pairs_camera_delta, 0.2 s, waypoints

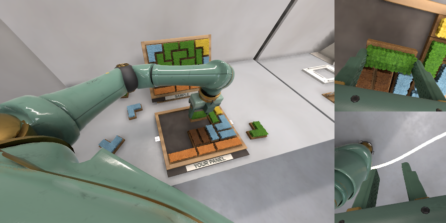R 490 303 204, 0 58 81, 89 37 -27, 36. L 141 10 500, -2 55 84, 97 -18 14, 69. Base. Head 26 54. Camera 485, 0 -58 -81

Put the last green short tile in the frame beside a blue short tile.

R: position x=+0 y=+0 z=+0 rotation rx=+0.0 ry=+0.0 rz=+0.0 | L: position x=+23 y=+11 z=-3 rotation rx=+0.1 ry=+0.1 rz=-0.8 grip=-10 | base forward=+0 left=+0 turn_left=+0.0
